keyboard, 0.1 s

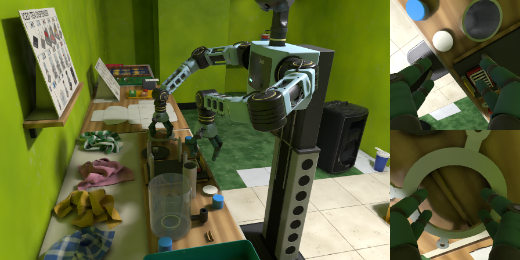R -171 659 1445, 0 100 0, -95 0 30, 74, tips 18 -46 132, 19 44 132, -19 45 132, -19 -45 132. L 49 534 999, 0 100 1, -94 -1 35, 68, tips 19 43 131, 19 -41 131, -19 -41 132, -19 41 132. Base. Camera 1484, 1 40 92, 100 -2 0

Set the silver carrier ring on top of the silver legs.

R> a4 r13 s18 z18 thumb 0 -1 0 index 0 1 0 ring 0 -1 0 L> a6 r7 s22 e5 z10
